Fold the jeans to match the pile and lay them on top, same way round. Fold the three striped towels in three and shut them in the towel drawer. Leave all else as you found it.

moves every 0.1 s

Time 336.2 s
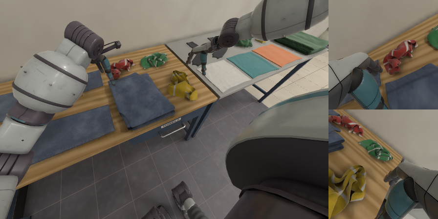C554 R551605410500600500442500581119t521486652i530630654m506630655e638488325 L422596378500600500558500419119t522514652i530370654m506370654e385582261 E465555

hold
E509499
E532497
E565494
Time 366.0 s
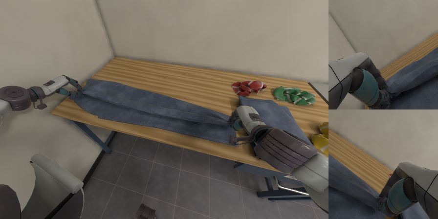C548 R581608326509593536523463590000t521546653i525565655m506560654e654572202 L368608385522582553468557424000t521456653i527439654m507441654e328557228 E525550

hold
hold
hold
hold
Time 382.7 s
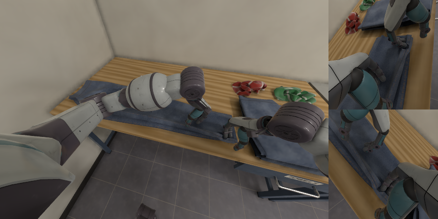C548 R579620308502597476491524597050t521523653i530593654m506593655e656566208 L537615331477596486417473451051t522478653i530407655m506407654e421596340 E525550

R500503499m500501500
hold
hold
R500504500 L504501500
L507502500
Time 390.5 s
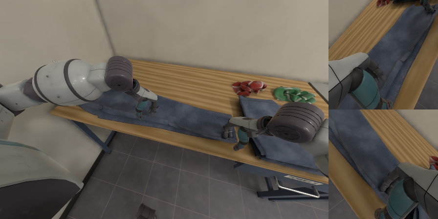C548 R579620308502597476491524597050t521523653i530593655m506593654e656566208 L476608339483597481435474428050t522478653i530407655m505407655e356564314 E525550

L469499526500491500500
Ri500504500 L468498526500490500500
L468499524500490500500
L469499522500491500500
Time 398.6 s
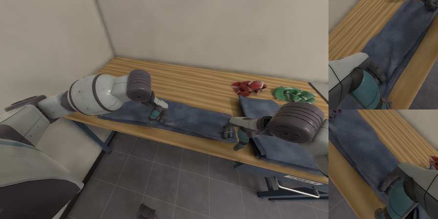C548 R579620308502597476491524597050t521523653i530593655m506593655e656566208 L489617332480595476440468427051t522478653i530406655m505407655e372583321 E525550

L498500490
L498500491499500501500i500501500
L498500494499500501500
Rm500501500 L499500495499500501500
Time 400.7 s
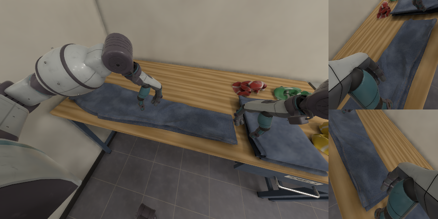C548 R587600314505598483468518593050t521523653i530593655m506593655e658558206 L482593342484597484428477434050t522478653i530407655m505407655e362567320 E525550

R518489512502493502500e502492497 L488483523502505497500
R520489513502493502500 L487484525502505497500
R521490514502493501500 L486485527502505497500
R522491516503493501500 L485487529502505497500
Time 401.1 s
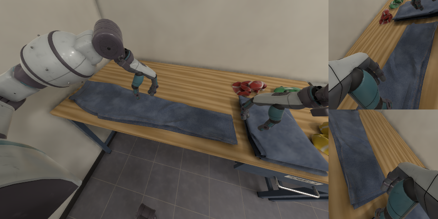C548 R595596319504599486458514590050t521523653i530593655m506593655e658556205 L477586352487598488422483439050t522478653i530407655m505407655e357561316 E525550

R524492517503492501500 L484488530502504497500
R526493518503492501500 L484488531502504497500
R528493519503493501500 L482489534503505497500
R529494520502493501500 L481490536503505497500
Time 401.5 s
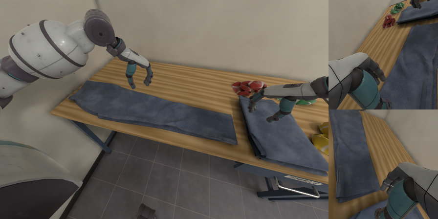C548 R608592328503600491447509584050t521523653i530593655m506593655e658556207 L469581368491599493417489445050t522478653i530407655m505407655e353556313 E525550

R530495522502493501500 L480491538502505497500
R532495523503492501500e498501515 L480492539502505497500
R534496524503492501500e498499516 L479494541502505497500
R535497525503493501500 L478495542503505497500
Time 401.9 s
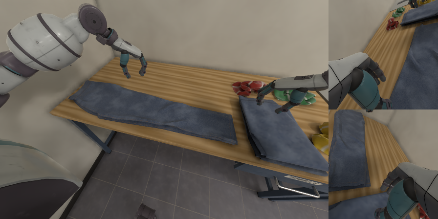C548 R620590337502600495438505578050t521523653i530593655m506593655e657556213 L461577382495600495413493451050t522478653i530407655m505407655e352555312 E525550

R537497526503493501500 L477496544503504497500
R537498526502493500500 L477497544503504497500
R531500522502494500500 L480498537502504498500
R522500516501496500500 L486500528502503499500
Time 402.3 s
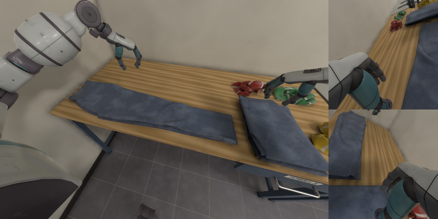C548 R635590348500600499430501571050t521523653i530593655m506593655e655558223 L451576401500600499410499457050t522478653i530407655m505407655e355558315 E525550

R512500508501498499500 L492500514
R504499502 Le500497501
L500499499
hold
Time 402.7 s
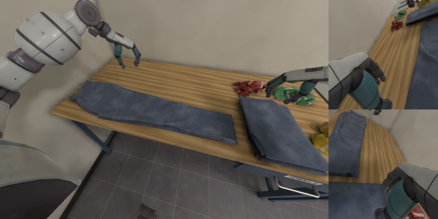C548 R637589350501600499429501570050t521523653i530593655m506593655e654558226 L450576404500600500410500457050t522478653i530407655m505407655e356558316 E525550

hold
hold
L500501501
R501500501
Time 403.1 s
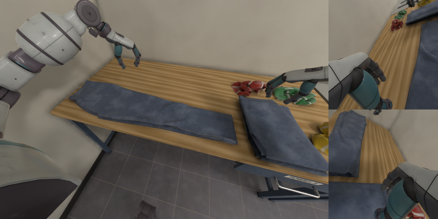C548 R637589350501600499429501570050t521523653i530593655m506593655e654558226 L450576404499600500410499457050t522478653i530407655m505407655e356558316 E525550

L500501500
hold
hold
hold
B496499503
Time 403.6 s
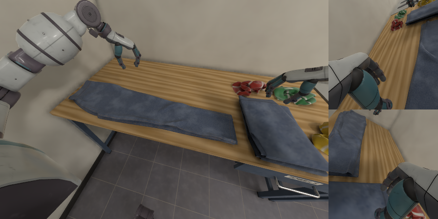C548 R638589350501600499429501570050t521523653i530593655m506593655e654558226 L450576404499600500410499457050t522478653i530407655m505407655e356558316 E525550

B485496511
B470492522
B457488531
R497495494 B448485537
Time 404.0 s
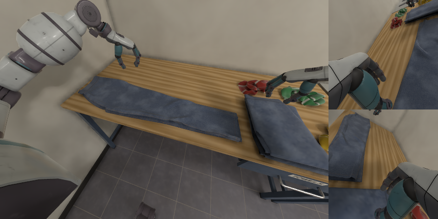C549 R637590350501600499429502570050t521523653i530593655m506593655e654557225 L450577404499600499410499457050t522478653i530407655m505407655e355558315 E525550

B446484538
B450486536
B460489529
B475493519
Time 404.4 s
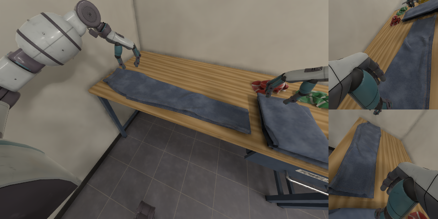C548 R637589350501600500429501570050t521523653i530593655m506593655e655558227 L450576404500600501410500457050t522478653i530407655m505407655e356558317 E525550

B491497507
hold
hold
hold
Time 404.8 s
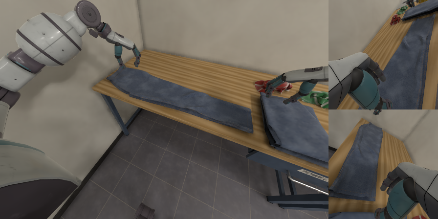C548 R637590350501600499429501570050t521523653i530593655m506593655e654558225 L450577404499600500410499457050t522478653i530407655m505407655e355558315 E525550

hold
hold
hold
hold
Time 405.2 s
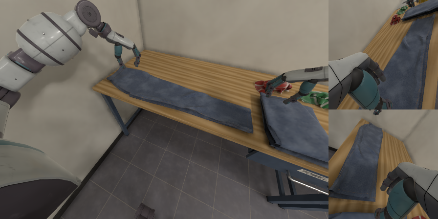C548 R637589350501600499429501570050t521523653i530593655m506593655e654558226 L450576404500600500410500457050t522478653i530407655m505407655e356558316 E525550

hold
hold
hold
E489497
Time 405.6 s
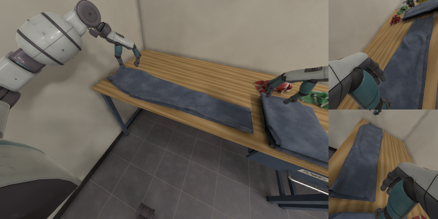C548 R637589350501600499429501570050t521523653i530593655m506593655e654558226 L450576404499600500410499457050t522478653i530407655m505407655e356558316 E525550

E466491
E439485
E424481
E431483
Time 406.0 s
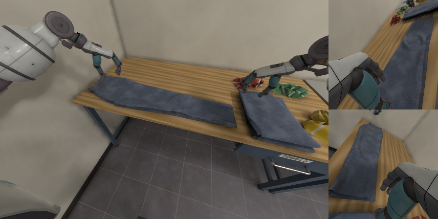C546 R618590369501600499419501559050t521523653i530593655m506593655e654558249 L425577394499600500417499444050t522478653i530407655m505407655e345559292 E516548

hold
hold
hold
hold
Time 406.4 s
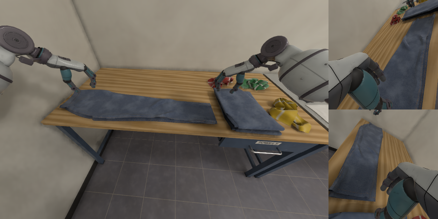C543 R589591388501600500409501542050t521523653i530593655m506593655e648559277 L395578375499600500430499429050t522478653i530407655m505407655e336560260 E505545

hold
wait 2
R496506497500498500500
R492512493500495501500
R488519489500491502500
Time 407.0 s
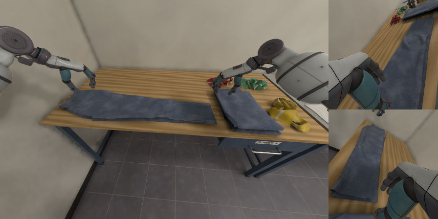C543 R587594387501600500407501537050t521523653i530593655m506593655e648561277 L395578375499600500430500429050t522478653i530407655m505407655e336560260 E505545

R485524486500489502500
R483527485500488502500
R483527485501488502500
R483527485501488503500
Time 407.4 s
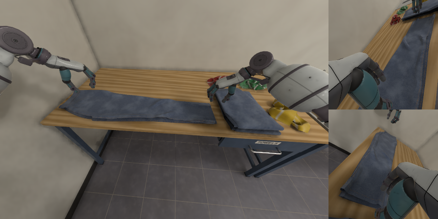C543 R581604381498600501403498523050t521523653i530593655m506593655e647567276 L395578375500600500430499429050t522478653i530407655m505407655e336560260 E505545

R483526485500489503500e498510498
R486521488499491502500e497508500
R491515492500493501500
R495508496
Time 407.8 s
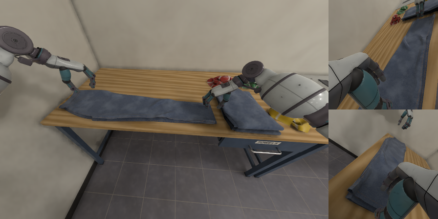C543 R574614376495600501400495508050t521523653i530593655m506593655e646571275 L395578375499600500430499429050t522478653i530407655m505407655e336560260 E505545

R498503498
hold
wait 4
R501499500
hold
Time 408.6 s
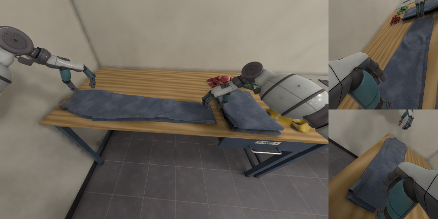C543 R574614375495600501400495508050t521523653i530593655m506593655e646571275 L395578375499600500430499429050t522478653i530407655m505407655e336560260 E505545

hold
hold
R499503500
R499506500
R499509500
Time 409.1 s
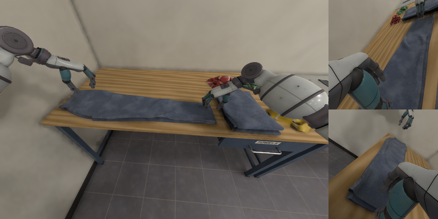C543 R574614375495600501400495508050t521523653i530593655m506593655e645572275 L395578375499600500430499429050t522478653i530407655m505407655e336560260 E505545

R499511500500499500500
R498513500
R498513500
R498510500
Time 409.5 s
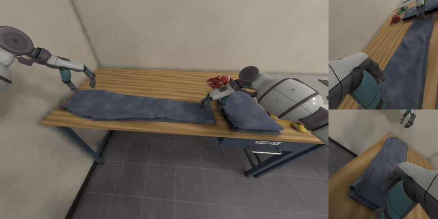C543 R574620375495600500400495507050t521523653i530593655m506593655e645574275 L395578375499600500430499429050t522478653i530407655m505407655e336560260 E505545

R499507501
R499503501
R499501500
hold
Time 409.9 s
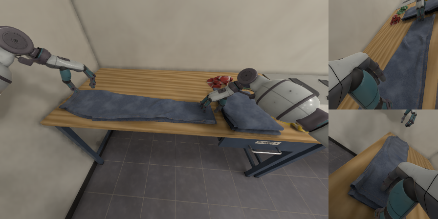C543 R573622376495600500400495507050t521523653i530593655m506593655e644575275 L395578375499600500430499429050t522478653i530407655m505407655e336560260 E505545

hold
hold
R500502500
R500503500
R500504500
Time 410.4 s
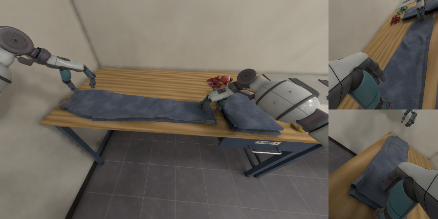C543 R573623376495600500400495507050t521523653i530593655m506593655e644575275 L395578375499600500430499429050t522478653i530407655m505407655e336560260 E505545

R500504500
R500504500
R500504500
R500505500
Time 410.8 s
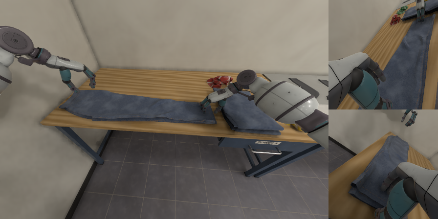C543 R573624376495600501400495507050t521523653i530593655m506593654e644576275 L395578375499600500430500429050t522478653i530407655m505407655e336560260 E505545

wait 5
Rm500501500
Ri500501500
hold
hold
R500504500t500504500i500496500m500497500
Rt500505500i500495500m500496500
R499504500i500495500m500496500
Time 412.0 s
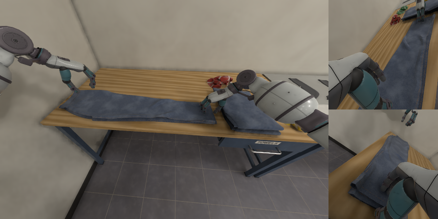C543 R573624376495600501400495507045t521525653i530591655m506591654e644576275 L395578375499600500430500429050t522478653i530407655m505407655e336560260 E505545

R498504500t500505500i500494500m500496500
Rt500505500i500494500m500496500
R499504500t500505500i500494500m500496501
R499505500t500505500i500493500m500496501
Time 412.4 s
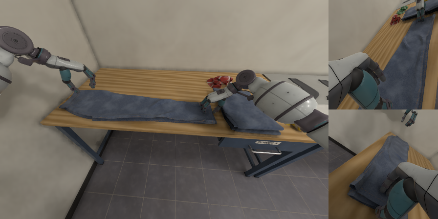C543 R572624376494600501400494507037t521529654i530586655m506587655e644576275 L395578375499600500430500429050t522478653i530407655m505407655e336560260 E505545

R499505500t500505500i500493500m500495500
R499505500t500506499i500492499m500494499
Rt500506500i500497499m500494500
R500504500t500505500m500495500
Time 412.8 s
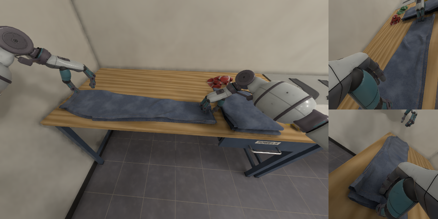C543 R571624376494600501400494507028t521534653i530582655m506582654e643576276 L395578375500600500430500429050t522478653i530407655m505407655e336560260 E505545

R500504500t500504500m500495500
R500505500t500506500m500494500
R500505500t500507500m500494500
R499505500t500507499m500499499
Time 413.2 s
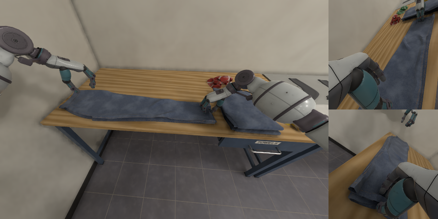C543 R571623376494600501400494507022t521538654i530582655m506578655e643576276 L395578375499600500430500429050t522478653i530407655m505407655e336560260 E505545

Rt500508499m500500499
R499505500t500506499
Rt501513497i500494499m500495499
R498504500t503522492i499487496m500491497
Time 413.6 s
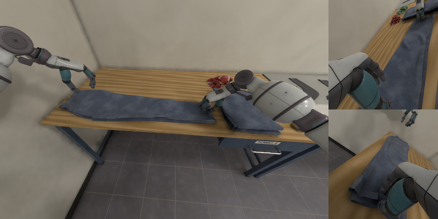C543 R570624376494600501400494507012t521545653i530579654m506577654e643576276 L395578375499600500430500429050t522478653i530407655m505407655e336560260 E505545

R498504500t504529488i499482494m500489496
Rm500491497
R500505499t503519492
hold
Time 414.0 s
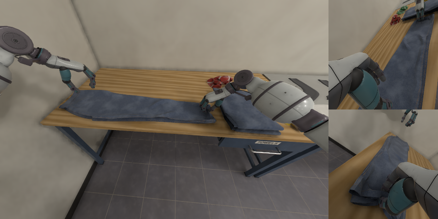C543 R569624376494600501400494507001t521552650i529574652m506573653e643577276 L395578375499600500430500429050t522478653i530407655m505407655e336560260 E505545

Ri500488496
Rt503519492i500487496m501493498
hold
Rt503520492
hold
Rm500493497
Ri500486495m500492497
hold
R501502499499500500500t503521491
R502496499499500501500
R502488500500500503500
